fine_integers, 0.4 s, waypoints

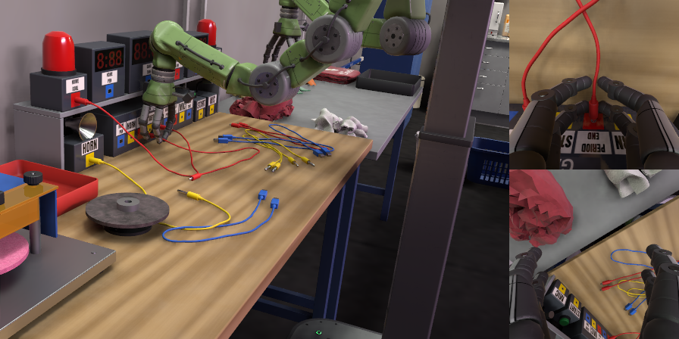R 441 -400 189, 0 0 -100, -87 50 0, 126, tips 18 -74 147, 18 74 147, -18 74 147, -18 -74 147. L 593 152 38, 9 0 -100, -1 100 0, 6, tips 18 11 147, 18 -11 146, -18 -13 147, -18 12 147. Base. Camera -148 1423 461, 32 -89 -32, -93 -37 9
44148,-39970,18892,15674,-27179,-28,12610,1842,-7385,14667,1842,7367,14672,-1842,7366,14673,-1842,-7366,14673,59258,15231,3821,-176,30553,-38,622,1842,1143,14654,1842,-1078,14643,-1842,-1281,14717,-1842,1248,14730,0,0,0

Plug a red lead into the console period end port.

44157,-39988,18878,15677,-27184,-36,12610,1842,-7381,14668,1843,7362,14674,-1842,7362,14675,-1842,-7362,14674,59692,15284,3943,-190,30548,-38,0,1843,492,14666,1842,-492,14661,-1842,-1033,14618,-1842,1046,14629,-3,10,-3
